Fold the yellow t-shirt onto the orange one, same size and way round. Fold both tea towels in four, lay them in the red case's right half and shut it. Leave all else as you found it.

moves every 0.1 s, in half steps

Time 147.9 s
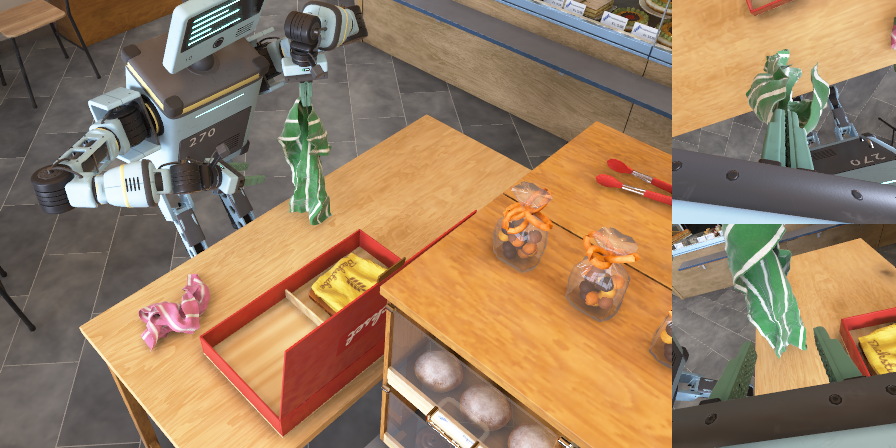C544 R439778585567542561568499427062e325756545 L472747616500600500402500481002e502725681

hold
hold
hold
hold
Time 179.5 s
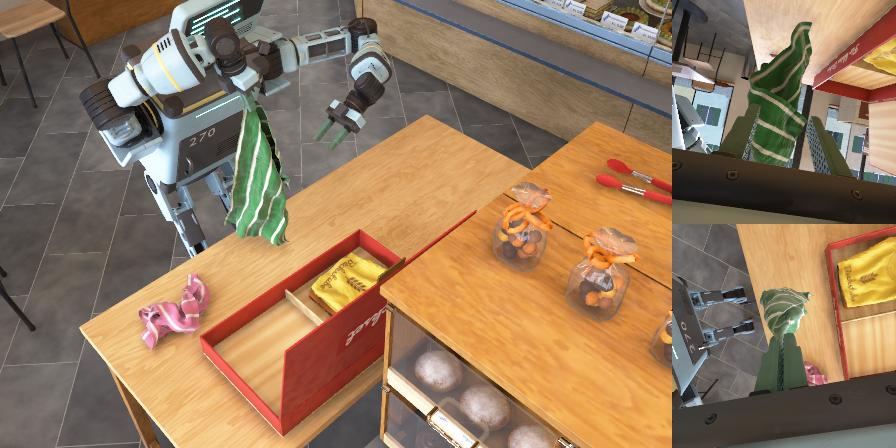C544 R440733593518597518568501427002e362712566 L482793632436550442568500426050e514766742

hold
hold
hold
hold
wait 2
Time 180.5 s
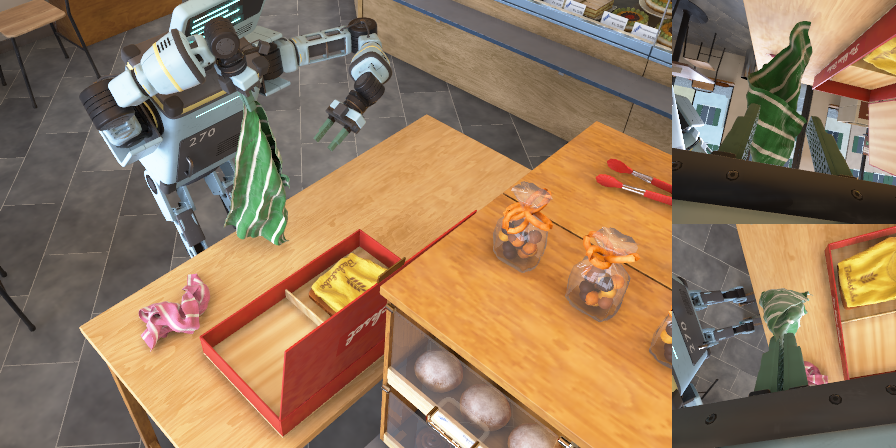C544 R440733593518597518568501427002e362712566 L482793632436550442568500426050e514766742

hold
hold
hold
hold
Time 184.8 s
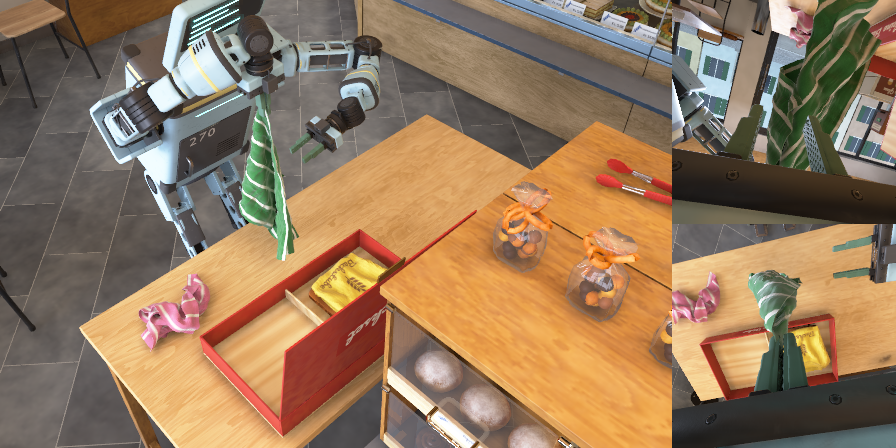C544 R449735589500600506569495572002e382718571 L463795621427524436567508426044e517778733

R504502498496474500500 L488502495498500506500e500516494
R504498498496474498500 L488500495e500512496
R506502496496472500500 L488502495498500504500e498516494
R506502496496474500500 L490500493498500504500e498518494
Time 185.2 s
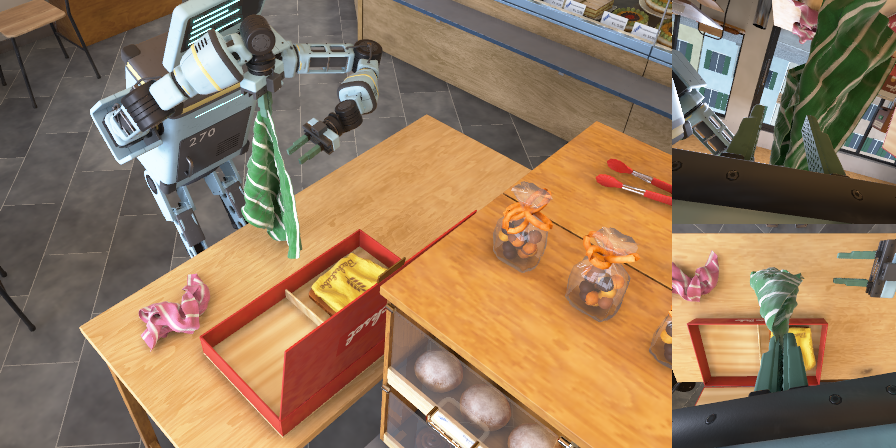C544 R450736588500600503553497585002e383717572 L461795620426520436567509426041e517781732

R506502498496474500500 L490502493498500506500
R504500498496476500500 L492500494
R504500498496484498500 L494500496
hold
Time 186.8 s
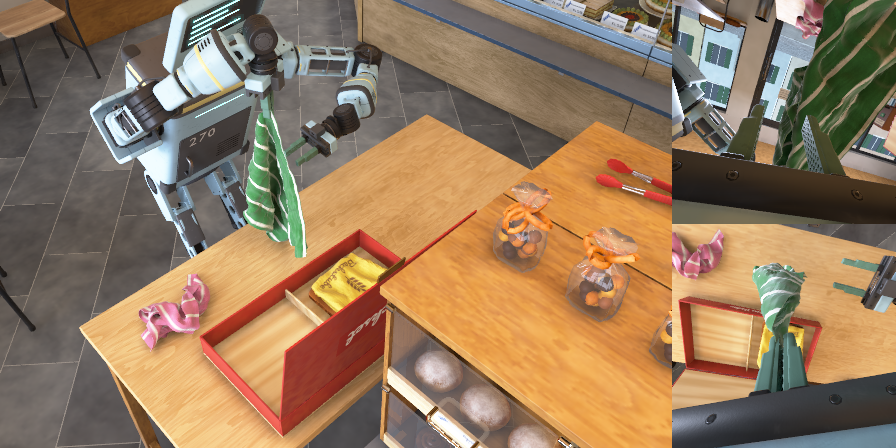C544 R451736588500600500538500592002e385718572 L459796619426517435566511426041e517784731

hold
hold
hold
hold
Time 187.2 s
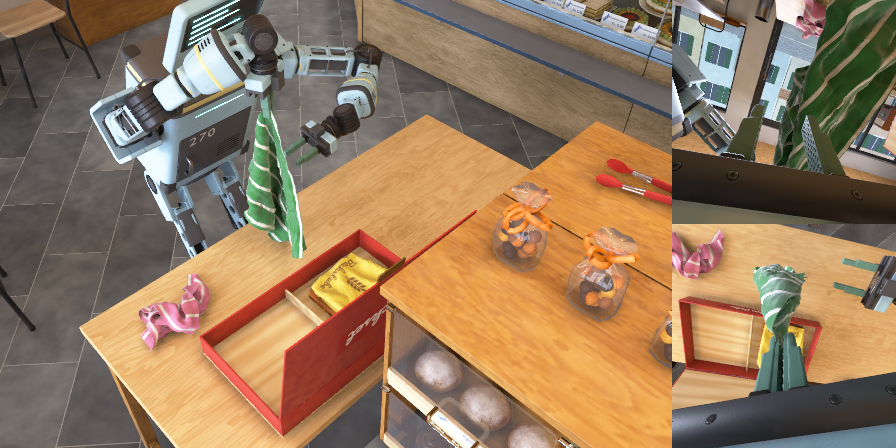C544 R451736588500600500538500592002e385718572 L459796619426517435566511426041e517784731

hold
hold
hold
hold
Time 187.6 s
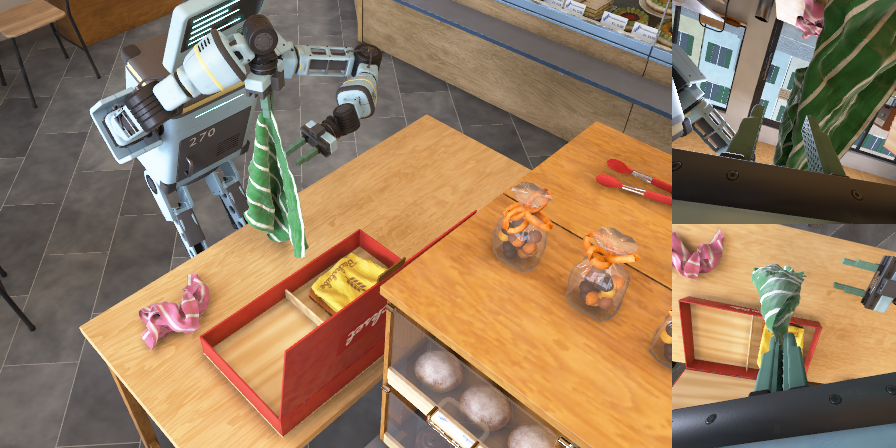C544 R451736588500600500538500592002e385718572 L459796619426517435566511426041e517784731

hold
hold
hold
hold
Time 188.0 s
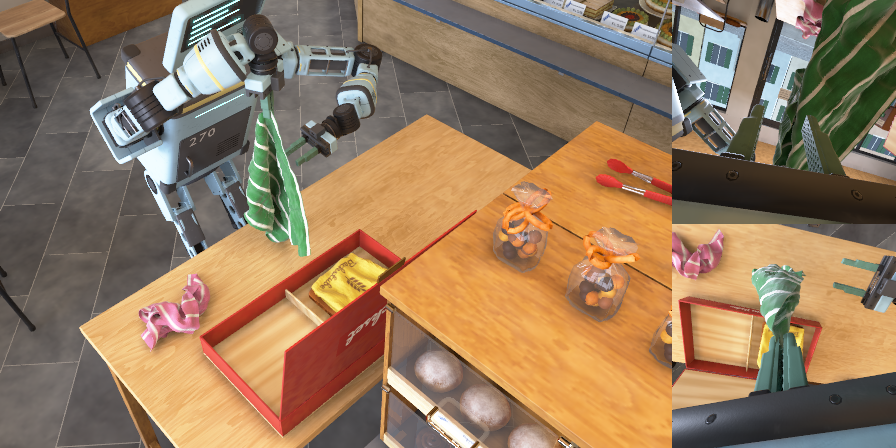C544 R451736588500600500538500592002e385718572 L459796619426517435566511426041e517784731

hold
hold
hold
hold
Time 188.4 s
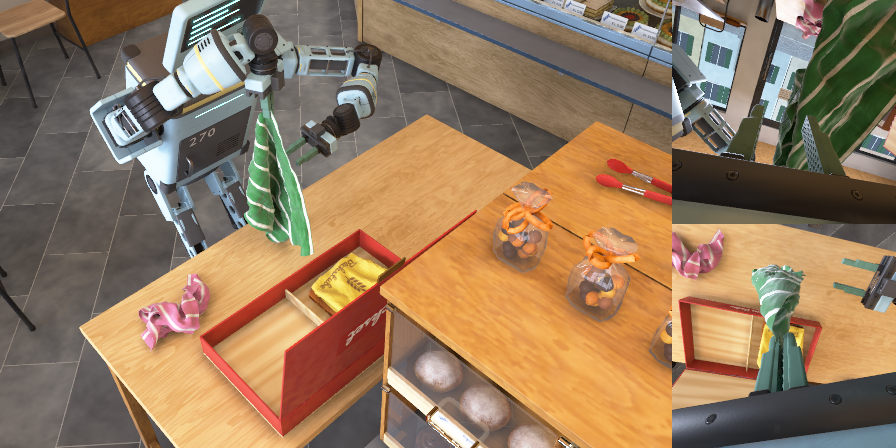C544 R451736588500600500538500592002e385718572 L459796619426517435566511426041e517784731

L497498488
L495498478500500500496e503514476
L494498472e502520470
L494500472
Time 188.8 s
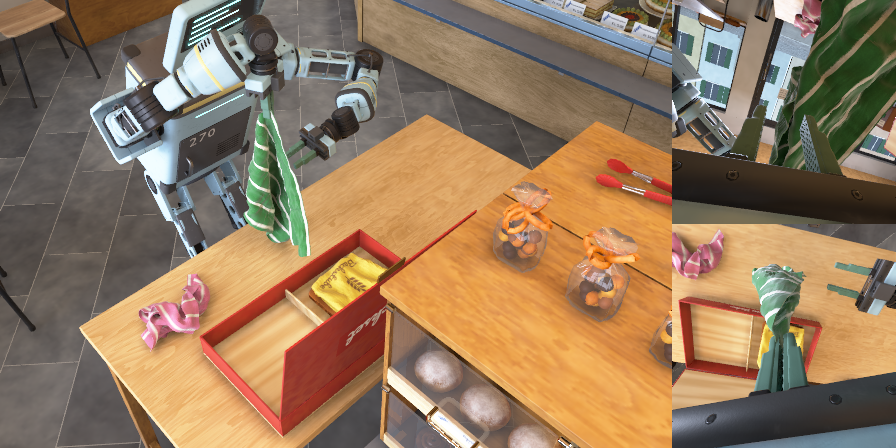C544 R451736588500600500538500592002e385718572 L458795614425517436566511426037e517786727

L495498474
L493500474
L489500475
L481504479500500500497
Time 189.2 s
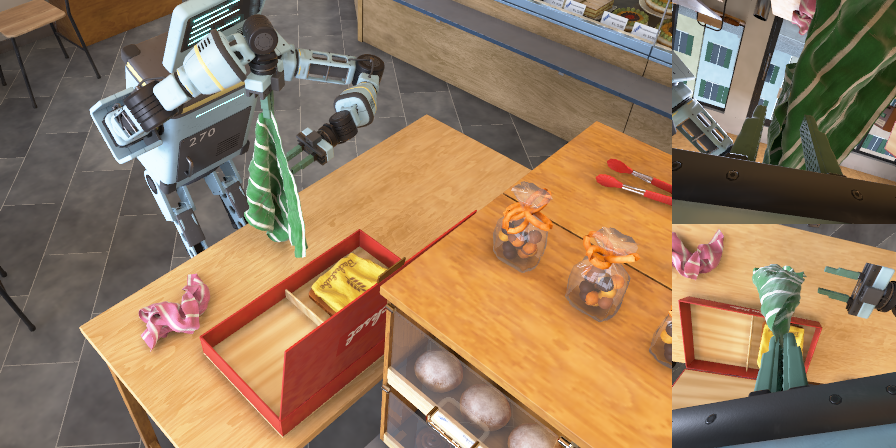C544 R451736588500600500538500592002e385718572 L456795609425517436566511426037e518787720

L479506483
L477504483
L479504481
L477506481
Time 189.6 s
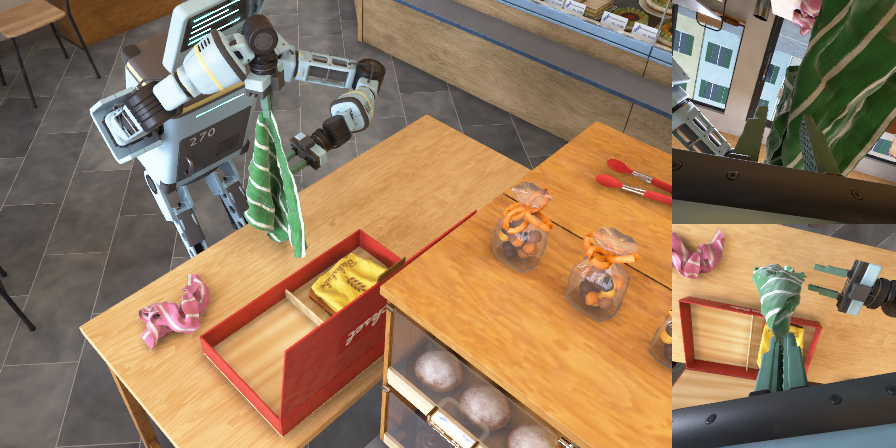C544 R451736588500600500538500592002e385718572 L451797605425517436566511426034e518788715

L479506481
L477504481
L479506481
L479504483e501492474
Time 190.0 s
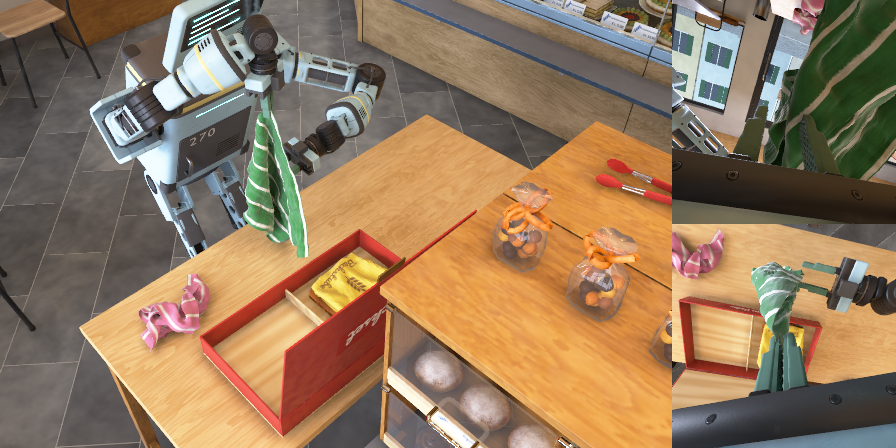C544 R451736588500600500538500592002e385718572 L446798601425517436566511426034e518789708

L489502489
hold
hold
L500500500500500500489
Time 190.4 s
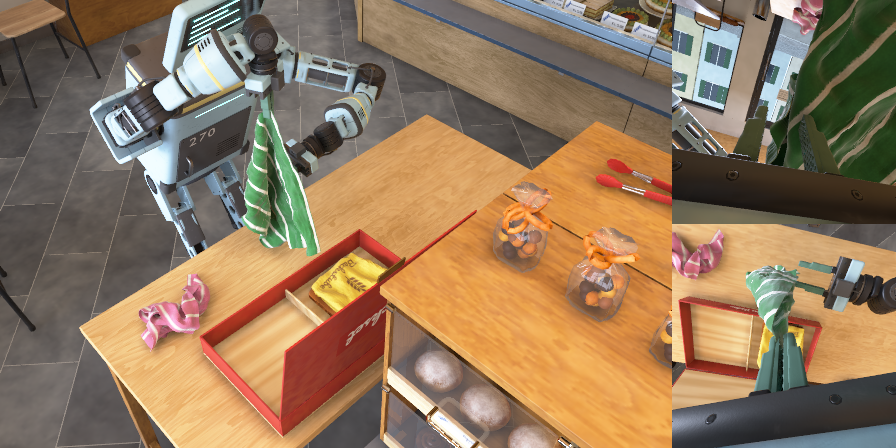C544 R451736588500600500538500592002e385718572 L445798600425517436566510426033e518787706

hold
hold
hold
L500500502500500500490
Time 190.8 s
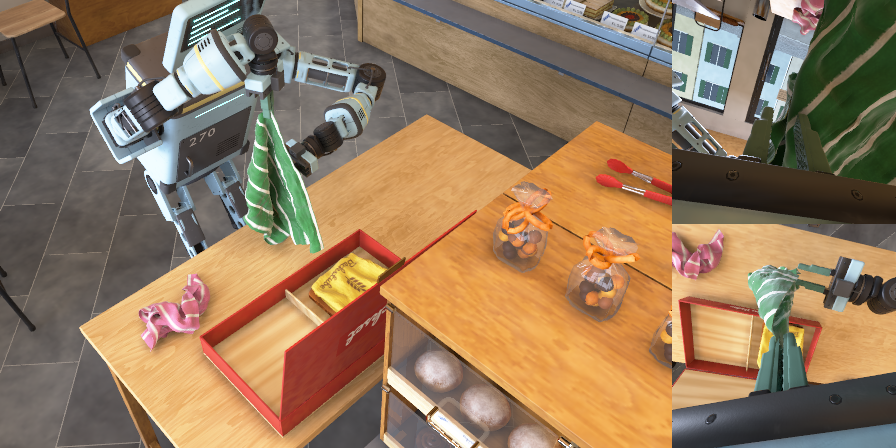C544 R451736588500600500538500592002e385718572 L445798600425517436566510426017e518787706

L500500502500500500490
L500500500500500500497
hold
L500500500500500500495
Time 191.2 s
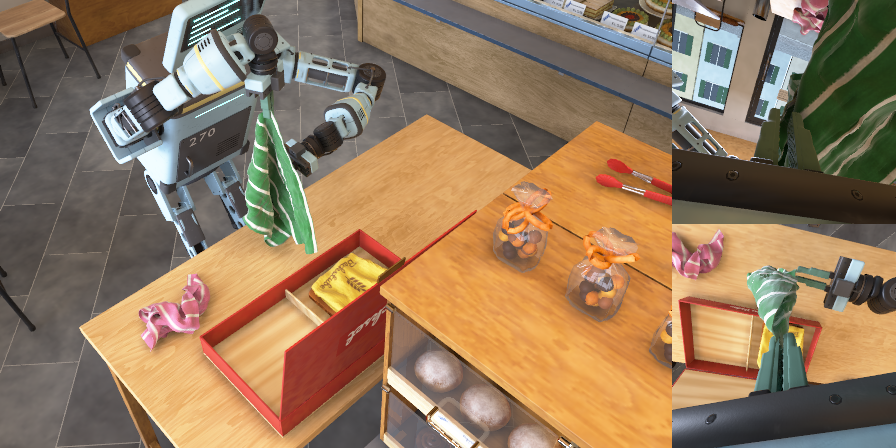C544 R451736588500600500538500592002e385718572 L445798600425517436566510426004e518787706

L500500500500500500495
hold
hold
hold
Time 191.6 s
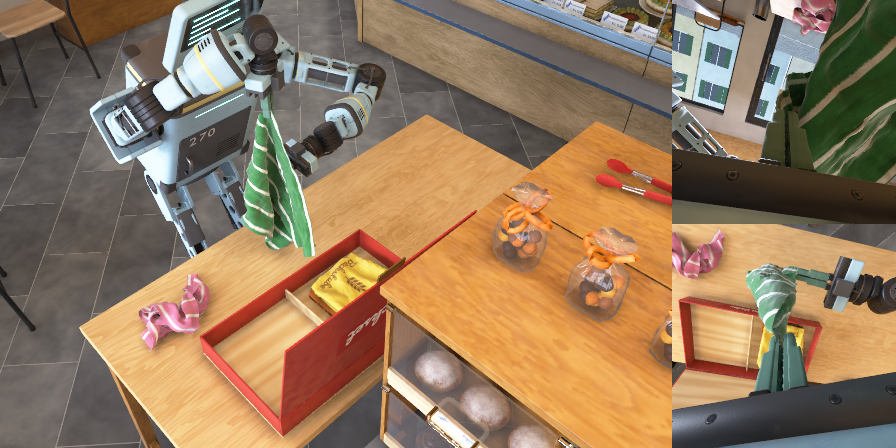C544 R451736588500600500538500592002e385718572 L445798600425517436566510426002e518787706

hold
hold
hold
hold
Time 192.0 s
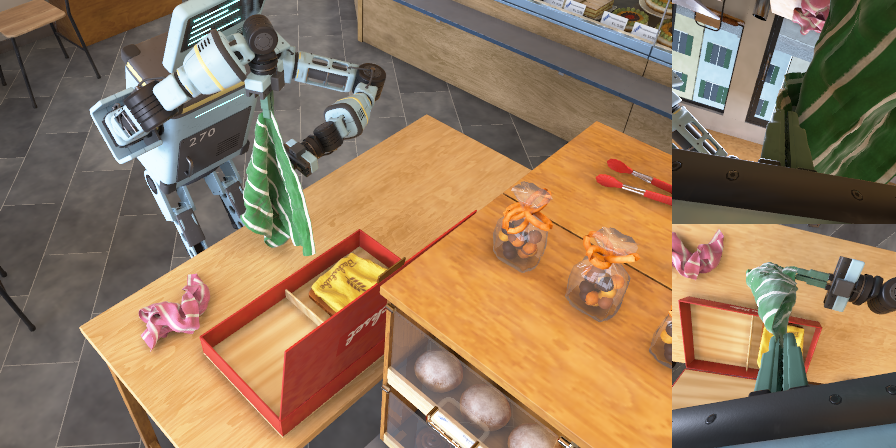C544 R451736588500600500538500592002e385718572 L445798600425517436566510426002e518788706

hold
hold
hold
hold
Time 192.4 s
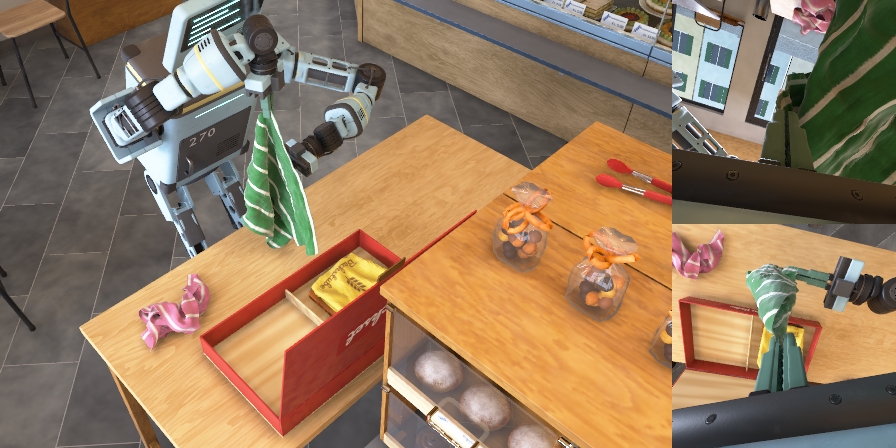C544 R451736588500600500538500592002e385718572 L445798600425517436566510426002e518788706

hold
hold
hold
hold
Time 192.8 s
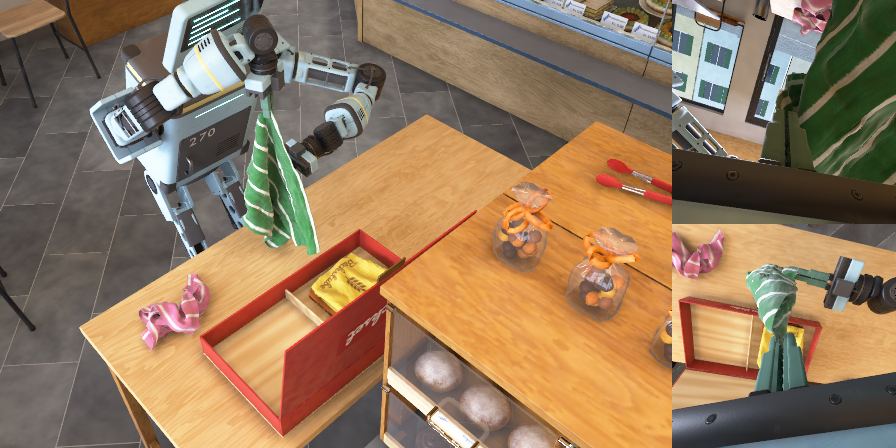C544 R451736588500600500538500592002e385718572 L445798600425517436566510426002e518788706

hold
hold
hold
hold
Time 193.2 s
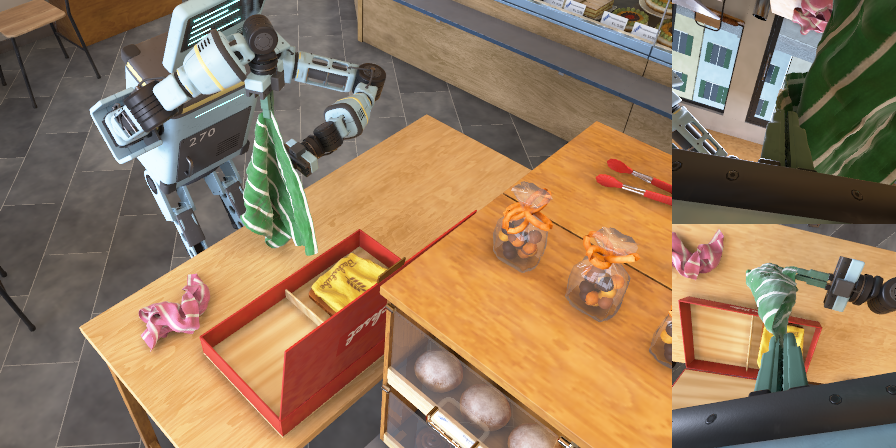C544 R451736588500600500538500592002e385718572 L445798600425517436566510426002e518788706

hold
hold
hold
hold
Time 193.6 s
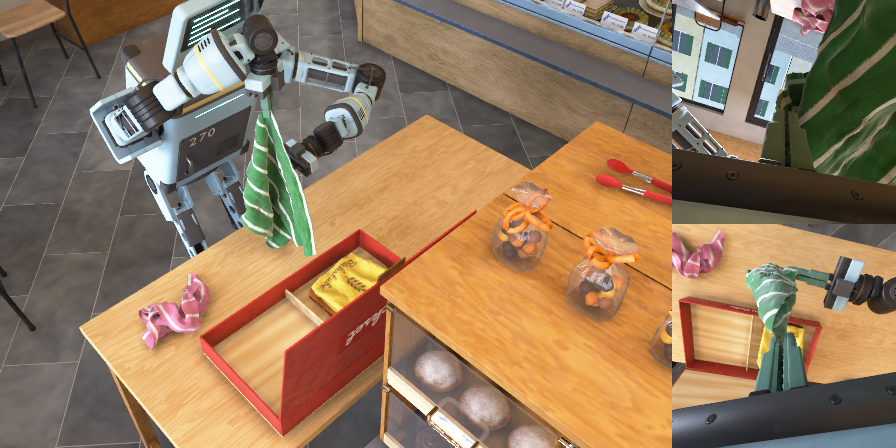C544 R451736588500600500538500592002e385718572 L445798600425517436566510426002e518788706

hold
hold
hold
hold
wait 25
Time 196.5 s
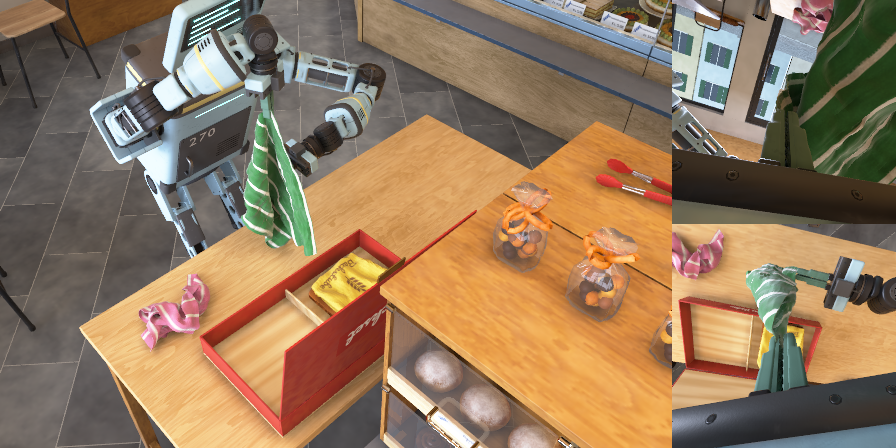C544 R451736588500600500538500592002e385718572 L445798600425517436566510426002e518788706

R498502498502510500500 L512496509502500494500
R494502496502522498500 L521490515505500490500
R494502496502526498500 L525488517505500488500
R494502496502526500500 L523488519505500488500
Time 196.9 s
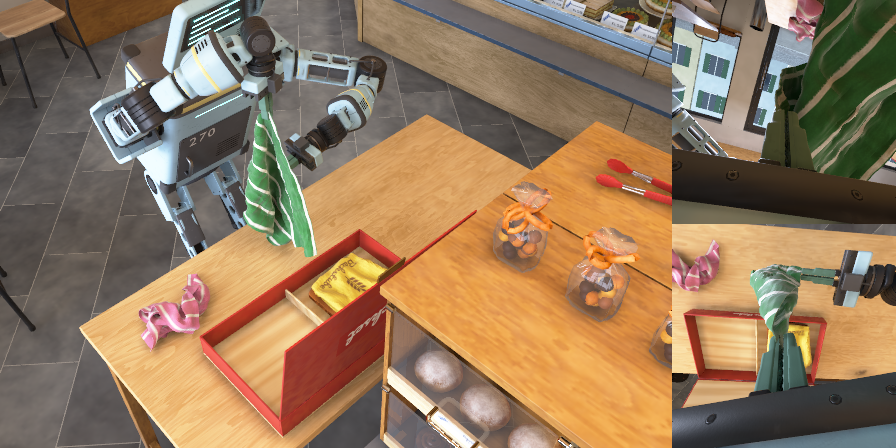C544 R450736587501600502552498586002e383718571 L449796603427524436567508426002e519782709

R496504496502526500500 L525488519505500488500
R496504496502526498500e484494495 L525488519505500488500
R494504496502526498500 L525488517505500488500
R492502496502526498500 L525488517505500488500
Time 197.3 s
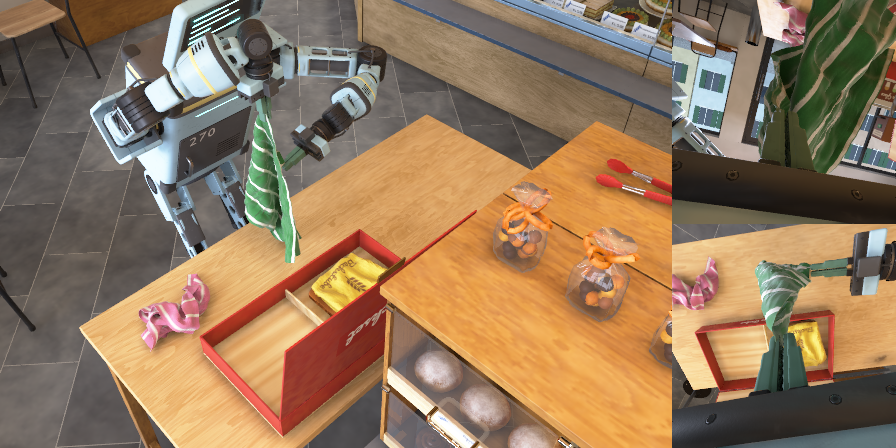C544 R449737586502600503567496574002e380717570 L455793607430533437568505427002e520776715

R496504496502526498500 L525490517507500488500e501470520
R496502496504526500500 L527488520507500488500e501470522
R494502496504526500500 L525488519505500490500e499476520
R494504496502526498500 L525490517505500490500
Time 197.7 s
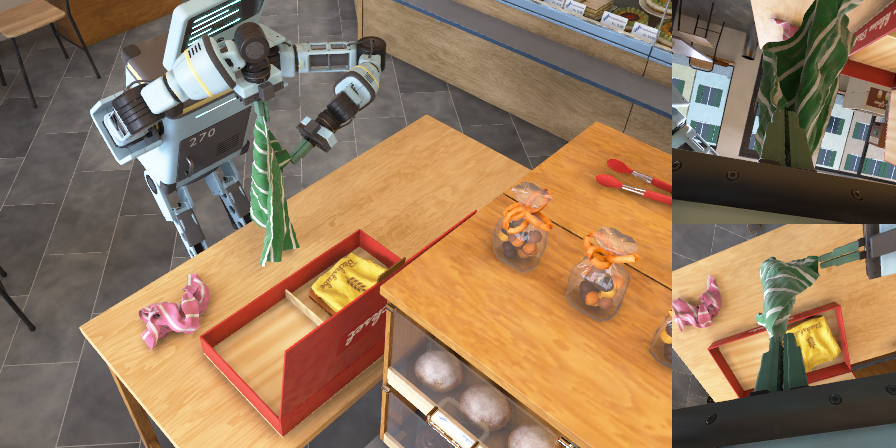C544 R448738585504600505581494559002e378717569 L460791611433541438568502427002e520770719

R494502498502526498500 L525486517505500488500
R494504496502526500500 L523486515505500488500
R494504496502528500500 L523482513507500488500
R494506496504526498500 L523478511511500489500
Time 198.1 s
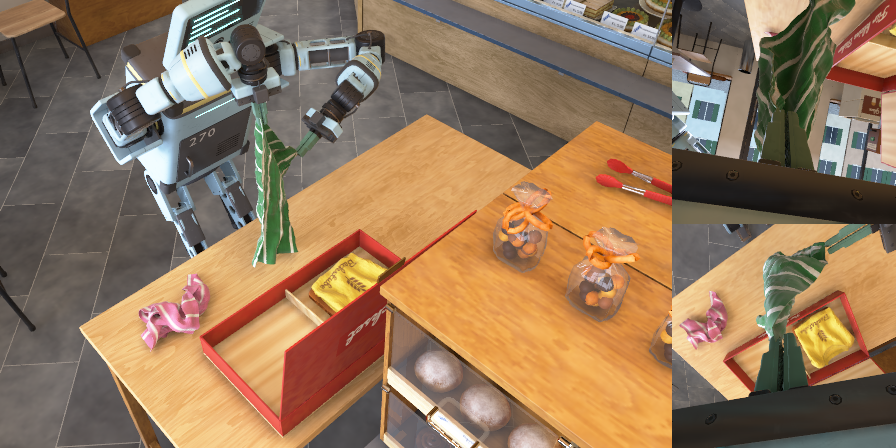C544 R447739584505600505591493541002e376717568 L466787615437550440568500427002e520766723

R494506496506526498500 L521476511511500489500
R492506494506526500500 L518476509511502489500
R492506496504526500500 L520474509511502487500
R494506496504526498500e482496495 L520474509511500489500
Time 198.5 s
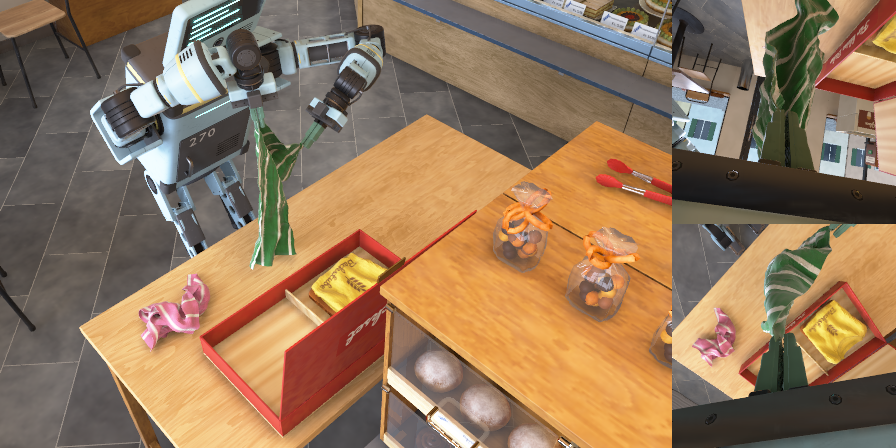C544 R445740583507599508596492525002e373717566 L469782616441559445568500427002e519761722

R494506496506526498500 L520474509511500489500
R492506496506526500500 L520474509511500489500e496468494
R492506494504526500500 L520474509511500489500
R492506494504526498500 L522474509511500489500
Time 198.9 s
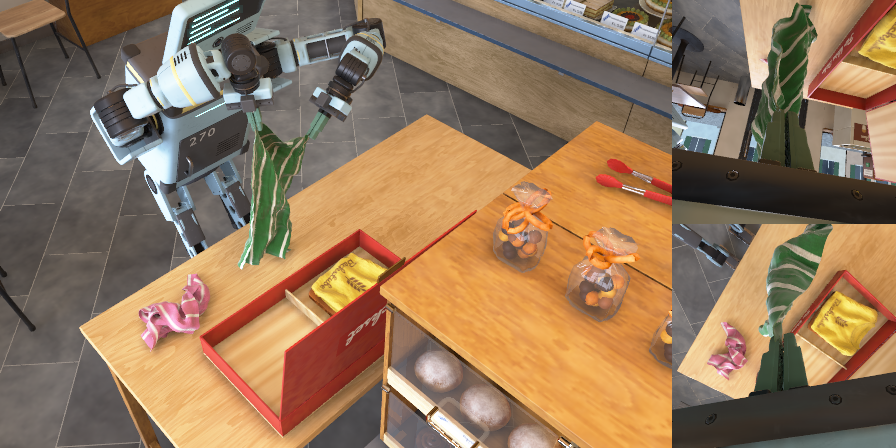C544 R444742582509599510599490503002e369717564 L474776619447569450568500427002e519755721

R494508496504526498500 L520476509513500489500
R494506496506526500500 L520474509511500487500
R494506496506526500500 L520474507511500487500
R494508496504526498500 L518474507511500489500
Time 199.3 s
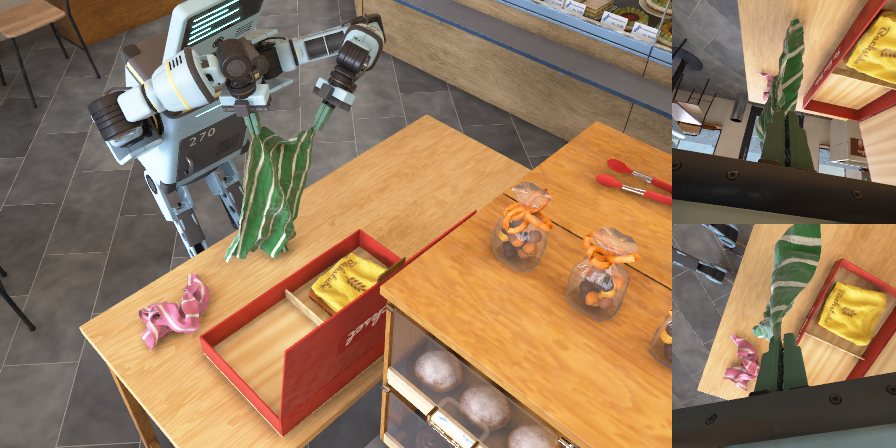C544 R443743581512599512598490483002e366717563 L479770621454577457568500427002e518750719

R494508496504526500500 L516472505511500489500
R494508496506526500500 L512472505511500487500
R494508496508526500500e484496499 L512472503513500487500
R494508496508526500500 L510472501513500487500e489464475
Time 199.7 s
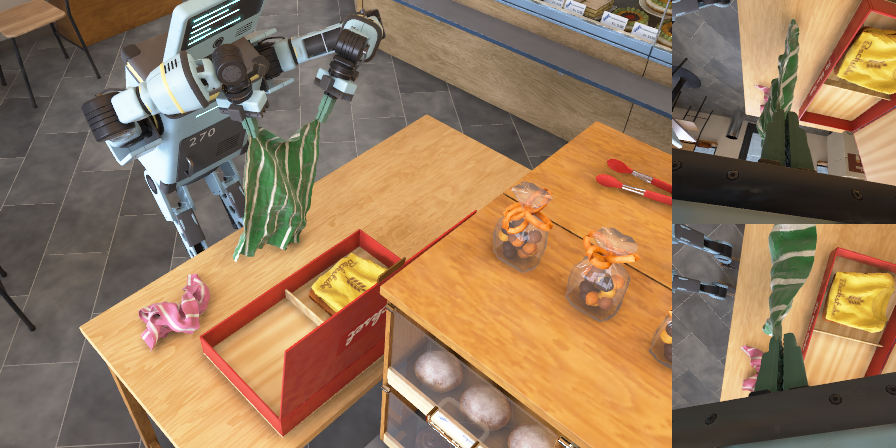C544 R441745580514598514593492463002e362717562 L481764622461585464568500427002e517744715

R494510498506526502500 L510472501513500487500e487462477
R494510498506526502500 L510470501511500487500
R496510498506526500500 L510472501513500487500
R496508496508526500500 L510470501513500487500
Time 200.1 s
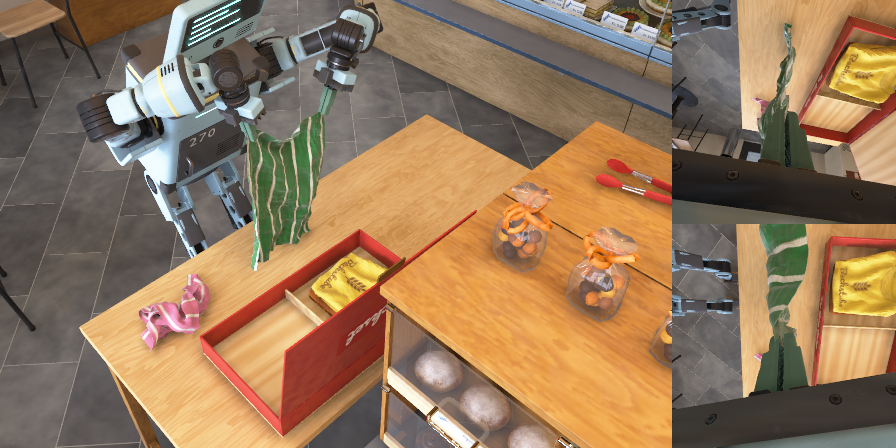C544 R440747580516597516584495445002e359717561 L483758622470591472568500427002e514737710

R494508496508526500500e489510489 L510470501513500487500
R494510496506526502500e493516486 L510470501511500487500
R496510496506526502500e491514487 L510472501511500487500
R496510498506524500500 L510472501511500489500
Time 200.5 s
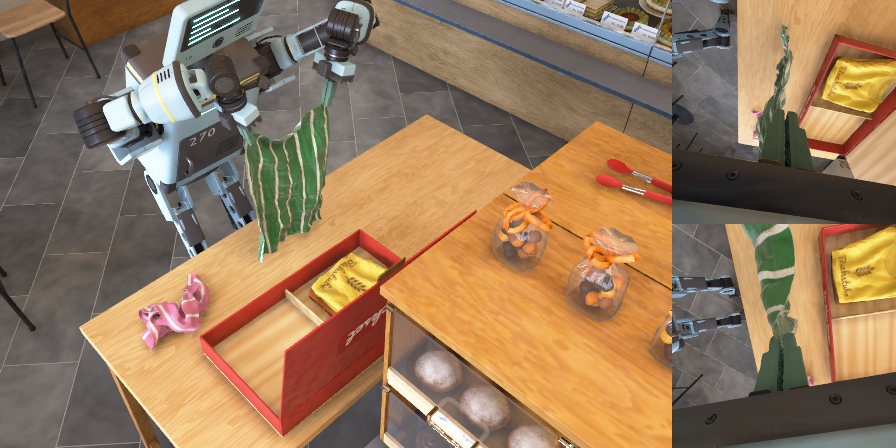C544 R439749579518597518571499430002e357720558 L486751622479596480568500427002e511730704

R498506500504516500500 L506484500506500492500
L502494500
R500500500
hold
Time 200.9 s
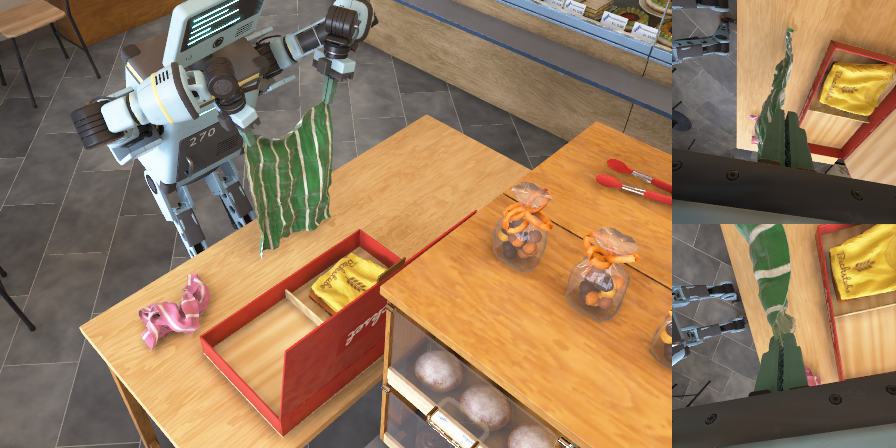C544 R439750579519597518568500427002e356720558 L486750622481597482568499427002e510728703

hold
hold
hold
hold
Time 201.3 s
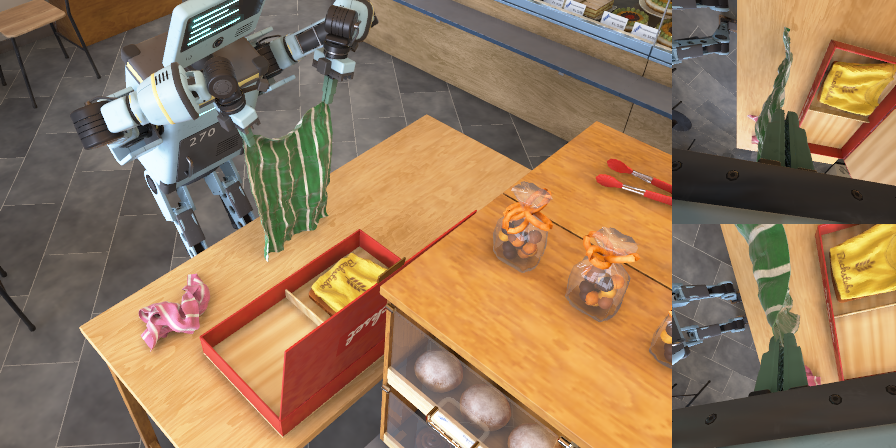C544 R439750579519597518568500427002e356720558 L486750622481597482568499427002e510728703

hold
hold
hold
hold
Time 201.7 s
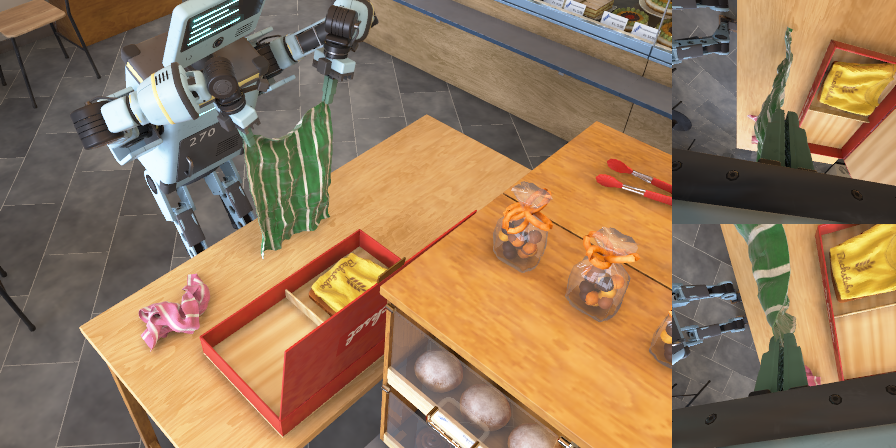C544 R439750579519597518568500427002e356720558 L486750622481597482568499427002e510728703

hold
hold
hold
hold
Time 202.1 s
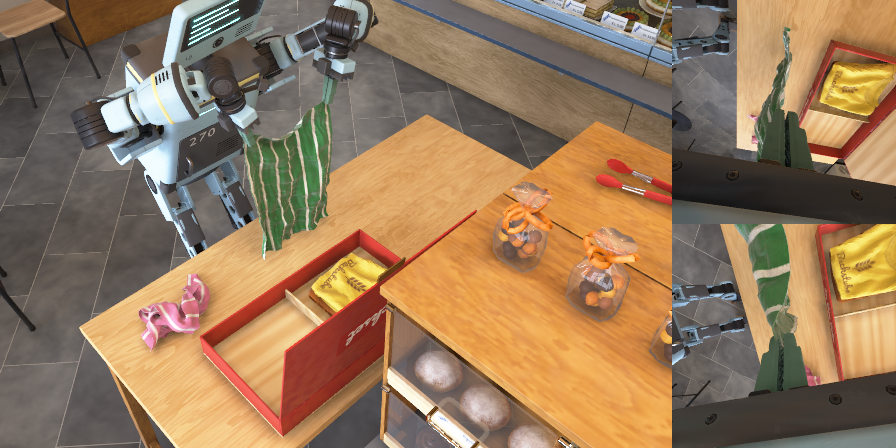C544 R439750579519597518568500427002e356720558 L486750622481597482568499427002e510728703

hold
hold
hold
hold
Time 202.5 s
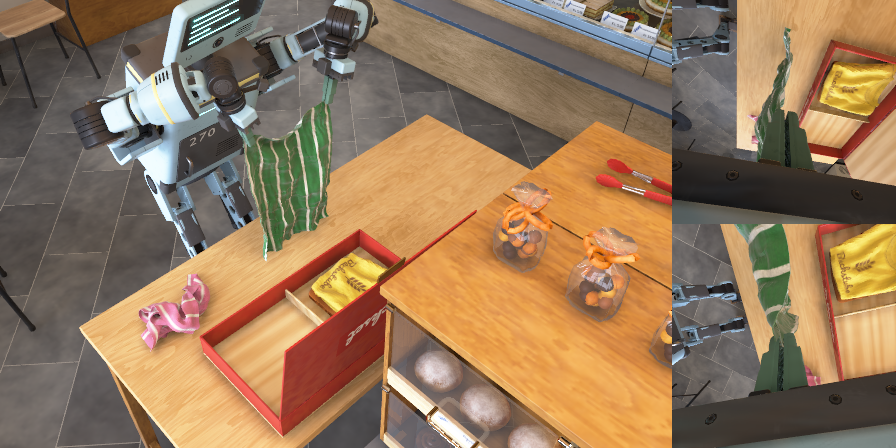C544 R439750579519597518568500427002e356720558 L486750622481597482568499427002e510728703

hold
hold
hold
hold
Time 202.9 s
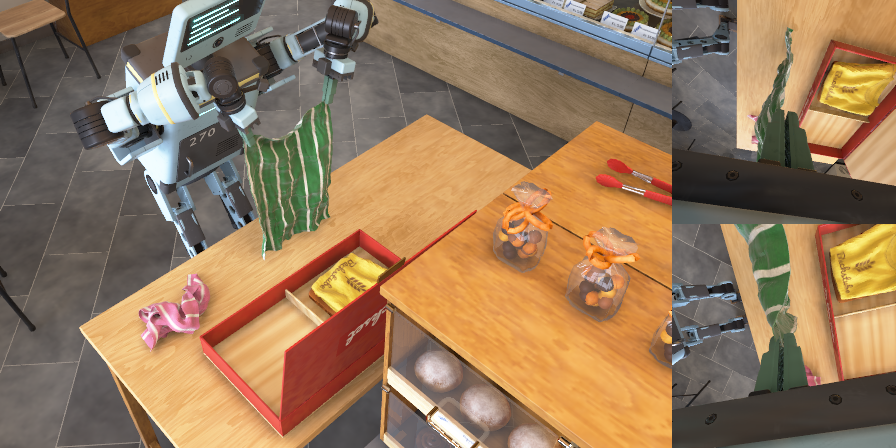C544 R439750579519597518568500427002e356720558 L486750622481597482568499427002e510728703

hold
hold
hold
hold
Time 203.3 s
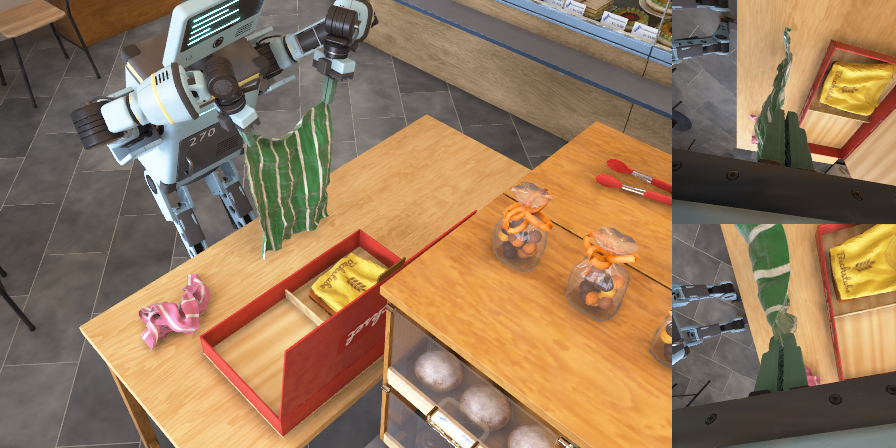C544 R439750579519597518568500427002e356720558 L486750622481597482568499427002e510728703

hold
hold
hold
R487500509 L489502511
R475502521e482508493 L479502523
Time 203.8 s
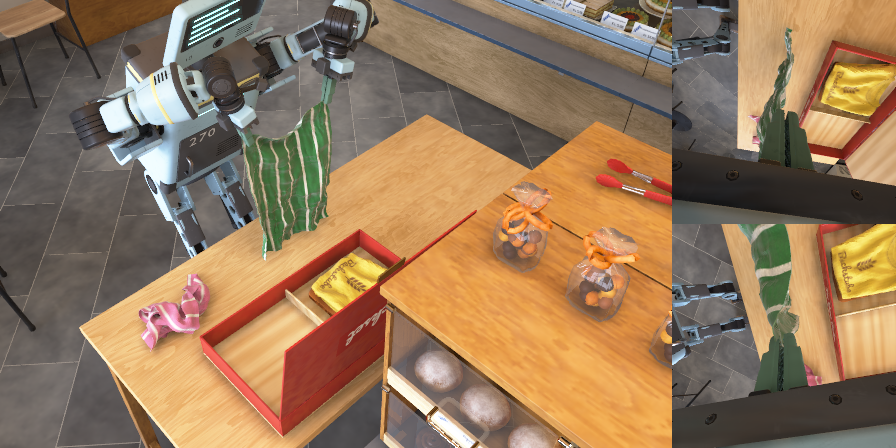C544 R437750580519597518568500427002e355720558 L485750624481597482568499427002e510728703

R469502526e481516487 L472500529
R469502526 L472500531502500500500
R471500524 L472500529
R473502525 L475504527
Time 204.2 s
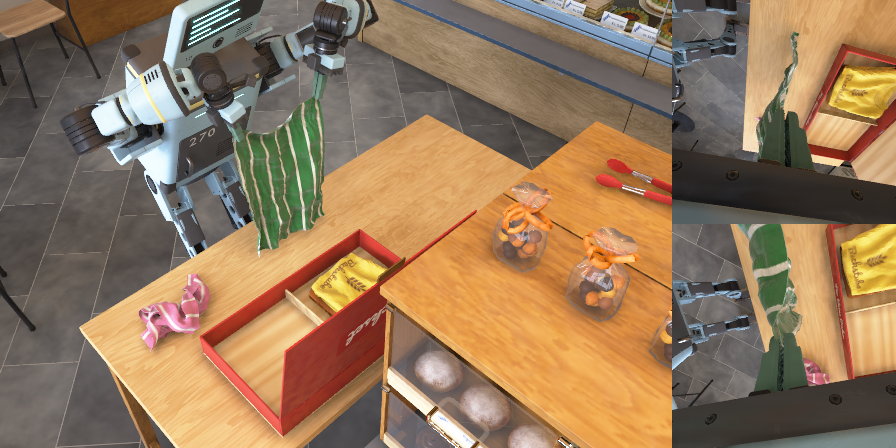C544 R431750585519597518568500427002e350722556 L479750629481597482568500427002e510728708

R471502524e482508493 L475502527e499496524
R471502524e487514489 L474502529e497494524
R471502524e486510493 L472502529
R471502524 L473502527
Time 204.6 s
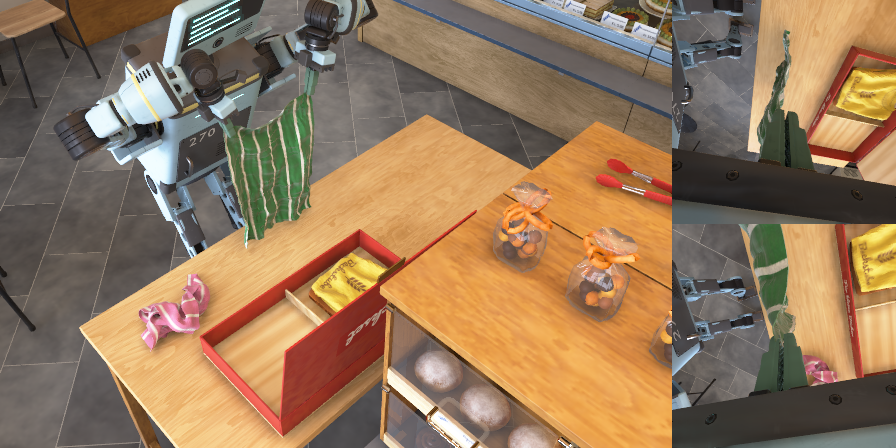C544 R424751591519597517568500427002e347724555 L473751636481597482568500427002e510728712

R473502523 L477504525e505510510
R475504521 L479504525e510518505
R479506519 L481506521e508514504
R483508515e494510494 L485506515e502504508
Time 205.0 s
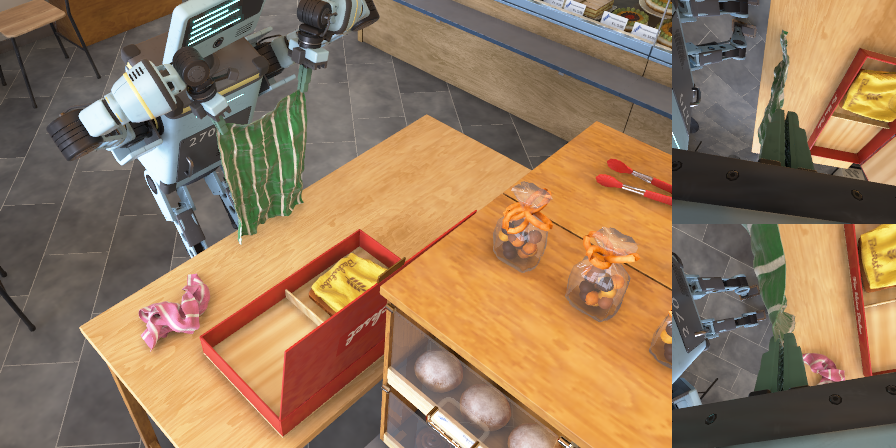C544 R419752595519597517568500427002e343724554 L468752641481597482568500427002e511730714

R487508513e503516490 L487508513
R489510511e502514492 L489510511
R491510510 L491510510
R494512508 L494512508
